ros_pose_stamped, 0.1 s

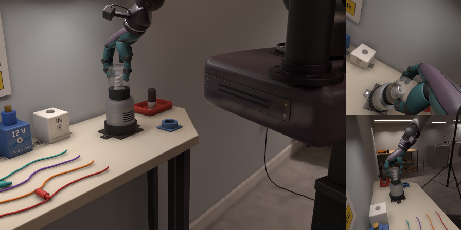R 576 144 167, 0 1 -100, 97 26 0, 48, tips 14 15 124, 24 78 125, 6 78 125, -10 43 56, -22 42 51. Camera -376 526 386, 82 -48 -31, -50 -86 0
pose: {position: {x: 0.5760, y: 0.1440, z: 0.1670}, orientation: {x: -0.608, y: -0.794, z: -0.003, w: 0.004}}
gripper: {position: 0.0477}
thumb: {thumb_x: 0.0144, thumb_y: 0.0154, thumb_z: 0.1242}
index: {index_x: 0.0238, index_y: 0.0781, index_z: 0.1251}
middle: {middle_x: 0.0061, middle_y: 0.0782, middle_z: 0.1251}
ring: {ring_x: -0.0101, ring_y: 0.0433, ring_z: 0.0559}
little: {little_x: -0.0218, little_y: 0.0416, little_z: 0.0512}

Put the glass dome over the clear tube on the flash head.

pose: {position: {x: 0.5758, y: 0.1425, z: 0.1641}, orientation: {x: -0.694, y: -0.720, z: 0.002, w: 0.001}}
gripper: {position: 0.0331}
thumb: {thumb_x: 0.0193, thumb_y: 0.0582, thumb_z: 0.1101}
index: {index_x: 0.0219, index_y: 0.0549, index_z: 0.1201}
middle: {middle_x: 0.0057, middle_y: 0.0582, middle_z: 0.1192}
ring: {ring_x: -0.0104, ring_y: 0.0427, ring_z: 0.0560}
little: {little_x: -0.0212, little_y: 0.0411, little_z: 0.0516}
